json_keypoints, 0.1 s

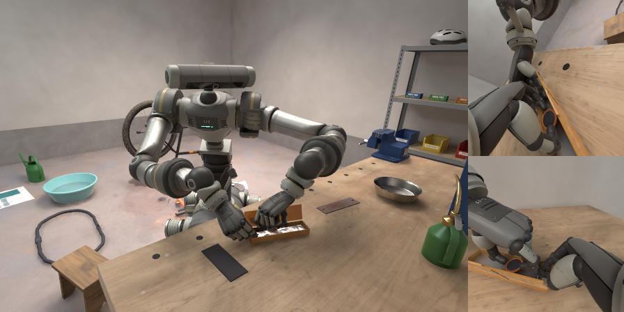R 717 226 15, -22 63 -75, 94 34 0, 0, tips 14 34 103, 16 43 105, 5 37 54, -8 36 48, -18 35 44. L 697 271 17, 9 5 -99, -40 92 1, 18, tips 13 -15 91, 15 -54 92, 5 -38 54, -9 -35 48, -18 -35 43. Camera 1308 238 444, -93 -11 -34, -12 99 2
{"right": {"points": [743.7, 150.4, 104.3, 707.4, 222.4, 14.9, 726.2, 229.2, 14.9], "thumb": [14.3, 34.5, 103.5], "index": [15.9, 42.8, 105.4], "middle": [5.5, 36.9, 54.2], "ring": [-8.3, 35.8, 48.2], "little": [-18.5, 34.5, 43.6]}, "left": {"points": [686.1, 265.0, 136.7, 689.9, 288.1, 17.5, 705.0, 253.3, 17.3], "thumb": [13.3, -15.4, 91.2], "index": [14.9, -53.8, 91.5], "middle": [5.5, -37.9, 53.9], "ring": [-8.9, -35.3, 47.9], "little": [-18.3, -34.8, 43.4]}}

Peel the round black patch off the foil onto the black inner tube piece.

{"right": {"points": [743.9, 150.7, 101.5, 707.5, 222.3, 11.8, 726.6, 229.2, 11.8], "thumb": [13.3, 38.5, 101.5], "index": [16.2, 37.8, 103.3], "middle": [5.5, 36.9, 54.1], "ring": [-8.4, 35.9, 48.1], "little": [-18.0, 34.6, 44.3]}, "left": {"points": [686.2, 265.1, 148.7, 692.9, 281.2, 29.4, 702.0, 260.2, 29.3], "thumb": [13.6, -17.0, 90.3], "index": [15.0, -49.2, 90.5], "middle": [5.5, -37.9, 53.8], "ring": [-8.5, -35.0, 48.1], "little": [-18.0, -34.9, 43.3]}}
